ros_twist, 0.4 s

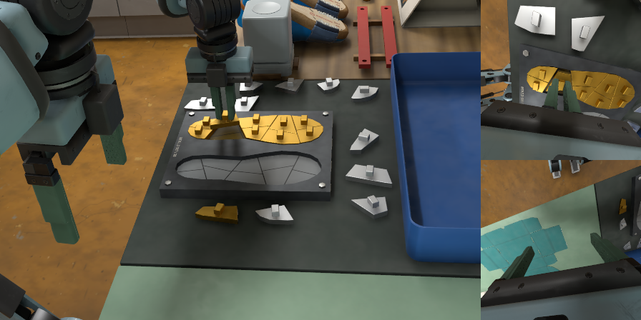R 424 -145 299, 0 0 -100, 0 100 0, 110. L 401 376 53, 0 0 -100, 100 10 0, 11. Base. Camera 715 -590 695, -23 77 -60, 97 23 -9

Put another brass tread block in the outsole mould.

right_twist: {linear: {x: 0.000, y: 0.000, z: 0.000}, angular: {x: 0.00, y: 0.00, z: 0.00}}
right_gripper: {position: 0.110}
left_twist: {linear: {x: 0.000, y: 0.000, z: -0.007}, angular: {x: 0.00, y: 0.00, z: 0.00}}
left_gripper: {position: 0.000}
cmd_vel: {linear: {x: 0.000, y: 0.000}, angular: {z: 0.000}}
